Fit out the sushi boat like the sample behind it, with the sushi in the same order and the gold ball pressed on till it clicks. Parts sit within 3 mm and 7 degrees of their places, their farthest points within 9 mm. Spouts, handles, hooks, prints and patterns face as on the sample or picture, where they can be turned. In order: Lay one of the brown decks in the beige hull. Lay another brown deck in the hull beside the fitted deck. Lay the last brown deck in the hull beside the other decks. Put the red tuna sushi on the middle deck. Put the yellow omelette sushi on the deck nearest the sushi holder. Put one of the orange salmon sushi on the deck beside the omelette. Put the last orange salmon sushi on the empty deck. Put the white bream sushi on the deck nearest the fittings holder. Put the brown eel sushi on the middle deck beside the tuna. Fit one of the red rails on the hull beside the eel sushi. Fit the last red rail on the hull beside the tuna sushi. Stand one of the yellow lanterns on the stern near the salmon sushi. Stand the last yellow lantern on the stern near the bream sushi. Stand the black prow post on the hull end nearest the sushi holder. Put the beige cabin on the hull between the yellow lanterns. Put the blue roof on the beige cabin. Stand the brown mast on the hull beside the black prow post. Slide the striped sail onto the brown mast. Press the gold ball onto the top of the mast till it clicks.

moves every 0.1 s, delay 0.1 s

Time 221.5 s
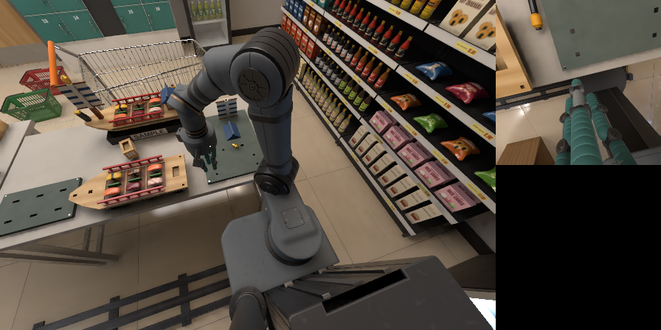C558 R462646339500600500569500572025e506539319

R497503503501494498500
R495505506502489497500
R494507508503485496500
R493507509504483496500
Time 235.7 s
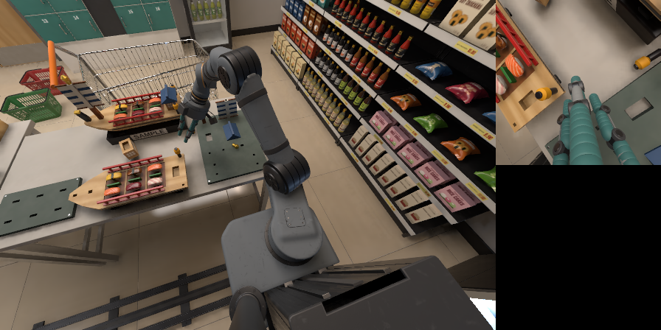C558 R427655388458590488464496593035e491562356

R498508518513491490500
R498508518513491490500
R498507518514491490500
R498507518514491490500
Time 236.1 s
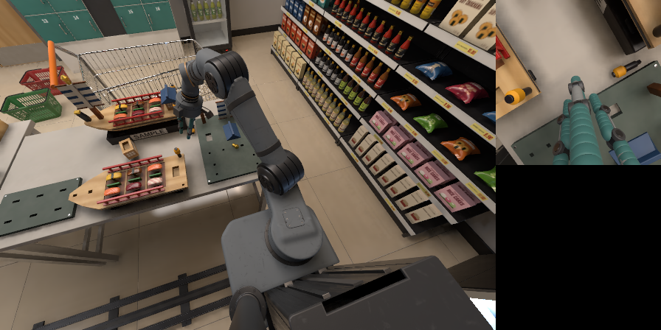C558 R427658395471596499452486586035e483565354

R497507518514491490500
R498507518514491490500
R498507518514491490500
R498507518514491491500
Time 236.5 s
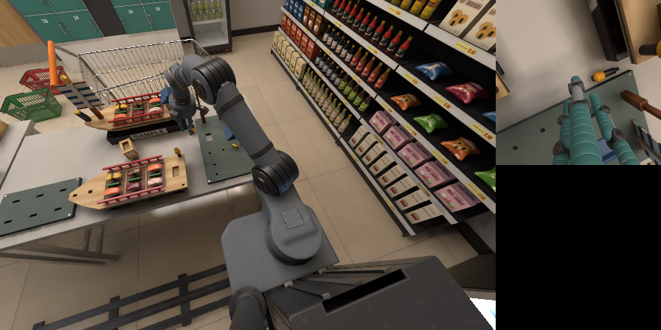C558 R426661404486597519436477573035e475568352

R498508518514491491500
R497509518514491490500
R496509518514491490500
R496510517513491490500
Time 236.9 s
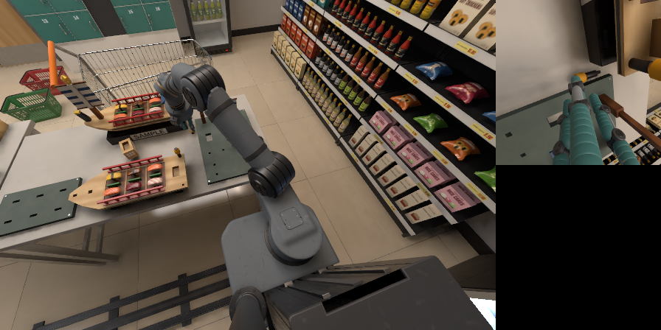C558 R425665412496593537423473558035e468572350

R496510516513492491500
R496509513511493492500
R497507508507495494500
R498504505504497497500
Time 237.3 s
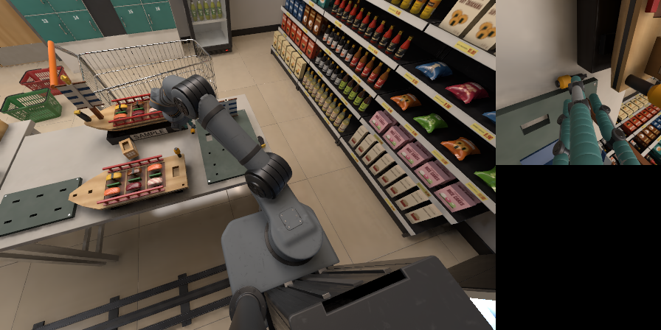C558 R423668418501587550415475546035e462577349

hold
R500501500501500500500
hold
hold
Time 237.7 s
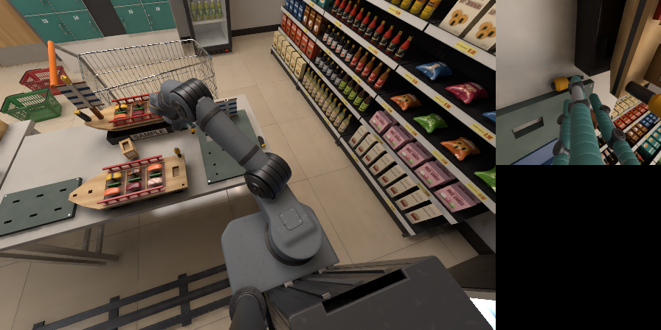C558 R422669419502585552414475544035e462578349

R503506500503501500500
R504512499506502501500
R501513499506501501500
R498510499
